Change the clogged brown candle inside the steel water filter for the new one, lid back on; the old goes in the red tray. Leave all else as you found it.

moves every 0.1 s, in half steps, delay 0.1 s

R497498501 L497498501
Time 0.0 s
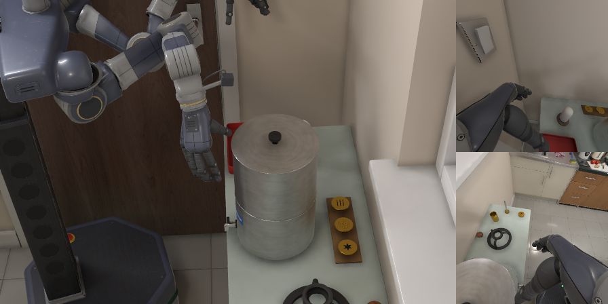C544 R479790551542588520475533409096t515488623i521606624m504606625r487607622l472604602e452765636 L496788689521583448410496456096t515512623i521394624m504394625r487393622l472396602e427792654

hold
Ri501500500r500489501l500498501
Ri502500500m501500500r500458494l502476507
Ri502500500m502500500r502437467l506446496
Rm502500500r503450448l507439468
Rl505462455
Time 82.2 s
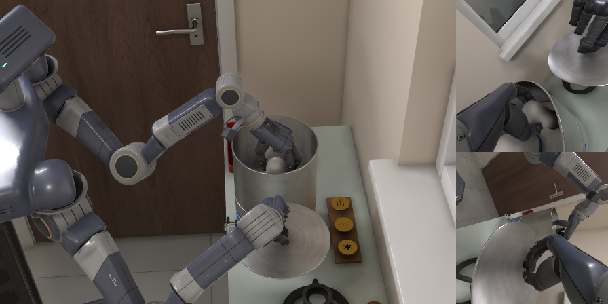C544 R511814511547587517466500594023t515527624i524564625m506566624r490543556l478541551e444812452 L511816564500600501411499545038t515480624i524426625m505427625r490460559l479460553e426805565

L496498500498554499500t499500500i499500500m500500499r500500502l500500501
L496498500499528502500t500501500i500498500m500498500r500500502
L495498502499502502500t500502500i500497500m500497500
L496500503500466500500t500503500i500497500m500497500
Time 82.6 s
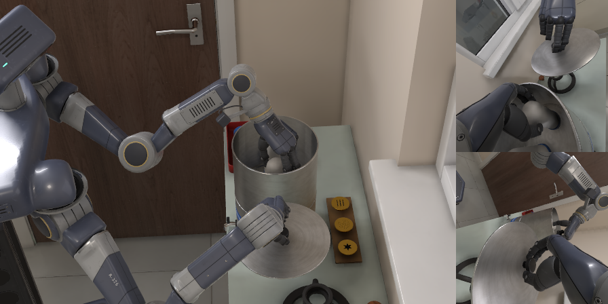C544 R511814511547587517466500594023t515527624i524564625m506566624r490543556l478541551e444812452 L511816564500600500424500565044t515483625i524423625m505424625r490460560l478460554e429802568

L497500501503428499500t500509500i500492500m500492500r500500502l500500502
L496498500502406501500t500507500i500494500r500500503e463522457
L496498500500398500500t500504500i500497500m501497501r500499503
L497498501501394498500r500500502l500500502
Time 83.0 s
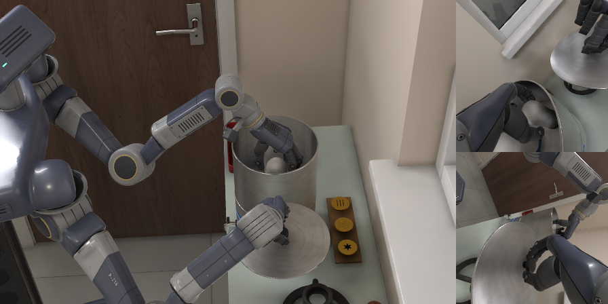C544 R511814511547586517466500594023t515527624i524564625m506566624r490543556l478541551e444812452 L511816564499600500400499507058t515490625i524417625m506417625r490460563l478460556e422807561

L497498501503392499500t500499500i500501500m501501500r500500502
Rt501515496 L497498501503394499500r500500502l500500502
L499496502503394499500
L499496502501404498500m500499500
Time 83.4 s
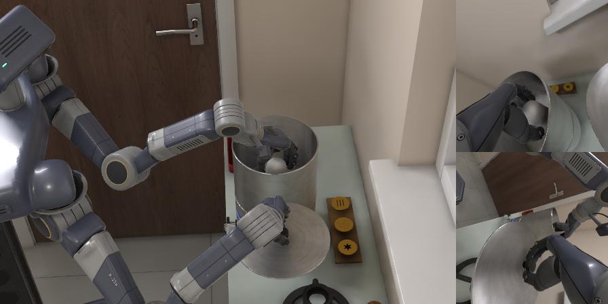C544 R511814511547587517466500594023t516527624i524564625m506566624r490543556l478541551e444812452 L511816564499600500426499433056t515489625i524418625m507418625r490459565l478460558e422801557

L498496504501418498500r500500501l501500501
L496498504501442498500t500494500i500507500m500507500l501501501
L494498504501482498500t500488500i500512500m500512500
L496500500500524500500t500488500i500512500m500512500
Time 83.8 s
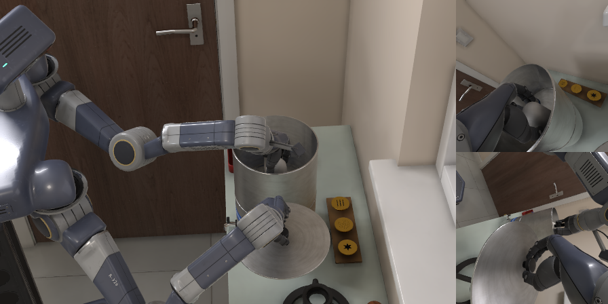C544 R511814511547587517466500594023t516527624i524564625m506566624r490543556l478541551e444812452 L511816564500600501459501409045t515484625i524424625m507424625r490460566l479461559e427791559

L496500500499560502500t500495499i500501499m500500499r500500499
L496500500497582501500t501483496i499505498m499504497r500500497l500500498e467564486
L496500500498590499500t502470491i498513497m499511495
L496498503500590500500t503467489i498517496m499515495r500500497l501500497
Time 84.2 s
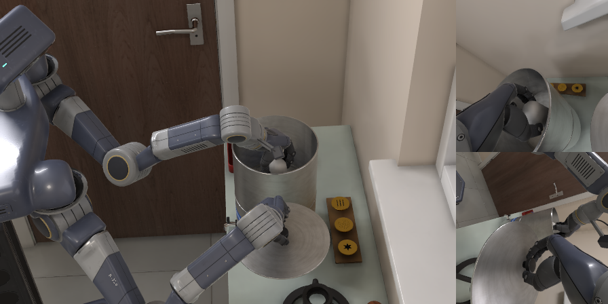C544 R511814511547587517466500594023t516527624i524564625m506566624r490543556l478541551e444812452 L511816564500600500417499444040t516480624i524425625m506425624r490460564l479461558e421803557

L498498504500592500500t503466489i498520496m500518495r500500497
L498498504500592500500i498521495m500519495l501499498
L496498503500592500500t502466489m500518495r500500497l500500498
L497498501500590500500t502465488i498519495l500500498
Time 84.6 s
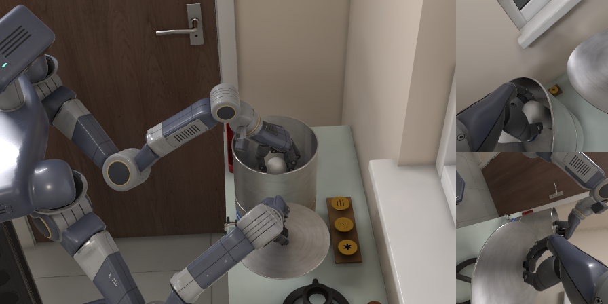C544 R511814511547587517466500594023t516527624i524564625m506566624r490543556l478541551e444812452 L511816564500600500400500509039t516480624i524426625m506427625r491460561l479460555e422807561

L496500503499588502500t502466489m500517495r499500497l500500498e531476531
L495498502499578502500t501479495i498511498m500510497r500500499
Rt499515496m499491497 L495498502500560500500t500496500i499502500m500502500r500500501l500500501
L495498502500536500500t500501500i500499500m500499500
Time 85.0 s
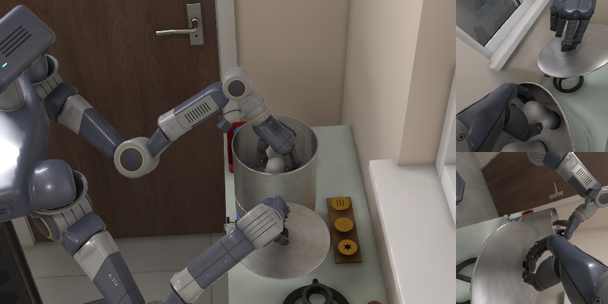C544 R511814511547587517466500594023t516527624i524564625m506566624r490543556l478541551e444812452 L511816564500600501421500561040t515481625i524426625m506426625r491460559l479460553e428803567

L495498502499508502500t500502500i500498500m500498500
L495500502499478502500t500503500i500497500m500497500
L497500501500440500500t500507500i500494500m500494500r500500501l501500501
L497500501502412501500t500507500i500491500m500492500r500500502l500500502
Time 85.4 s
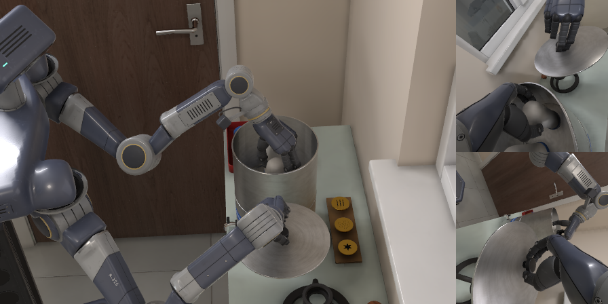C544 R511814511547587517466500594023t515527624i524564625m506566625r490543556l478541551e444812452 L511816564500600500412500548048t515485625i524421625m506422625r491460561l479461555e426805565

L496498500501398498500t500504500m500495500r500499503l500500503e465518458
L497498501501394498500i499499500m500499500r499499503l500500503
L497496501503394499500r500500502
L497496501503394499500i500503500r500500502l500500502
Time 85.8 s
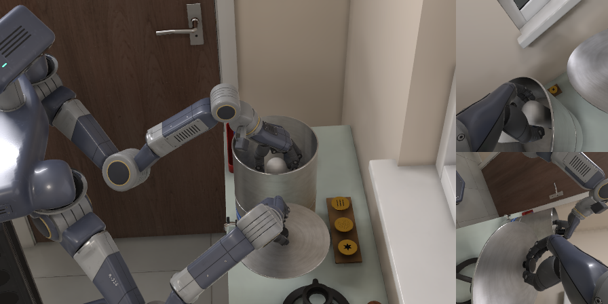C544 R511814511547586517466500594023t515527624i524564625m506566625r490543556l478541551e444812452 L511816564499600500404499473057t515489625i524416625m506418625r490459564l479461558e420806558

L497498501501394498500
L497498501501400498500r500500502
L498496504501414498500
L498496504501430498500
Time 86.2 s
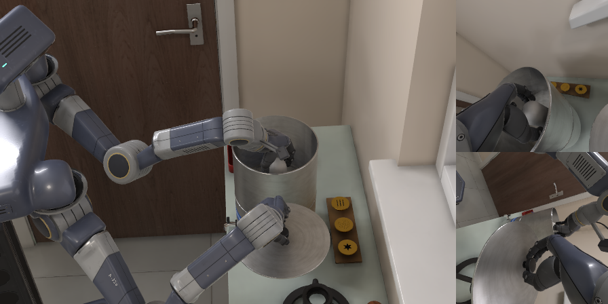C544 R511814511547586517466500594023t515527624i524564625m506566625r490543556l478541551e444812452 L511816564500600500447500415056t515489625i524418625m506418625r490459566l478461559e425795558

L496498503500460500500
L495498502500486500500
hold
hold
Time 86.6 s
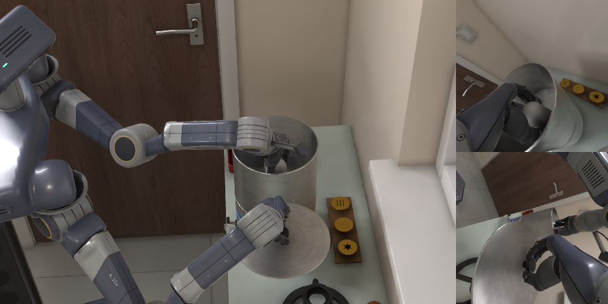C544 R511814511547586517466500594023t515527624i524564625m506566625r490543556l478541551e444812452 L511815564500600501463501407056t515489625i524418625m506418625r490459566l478461559e428788560

Rt498515496
hold
hold
hold
hold
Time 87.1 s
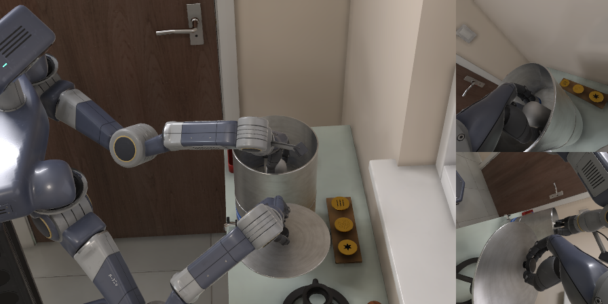C544 R511814511547587517466500594023t514527624i524564625m506566625r490543556l478541551e444812452 L511816564500600500463500407056t515489625i524418625m506418625r490459566l478461559e428788560

L497500501500512500500t500492500i500508500m501508500
L497500501500528500500t500488500i500512500m501512500
L495498502500552500500t500489500i500511500m500511500
L495498502498574499500t499501500i499500500m500502500e464566482
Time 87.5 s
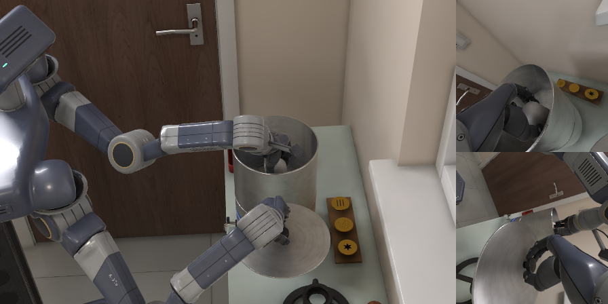C544 R511814511547587517466500594023t514527624i524564625m506566625r490543556l478541551e444812452 L511816564500600500444500417042t516483625i524425626m507426626r490459566l478461559e425796558

L496500500500588500500t500487498i499506499m499505498r500500498l500500499
L496500500500592500500t501473493i498514497m499512496r500500497l501500497
L496500500499592502500t503463488i498520495m499517494
L496498503499592502500t503465488m500517494r500500497l501499497
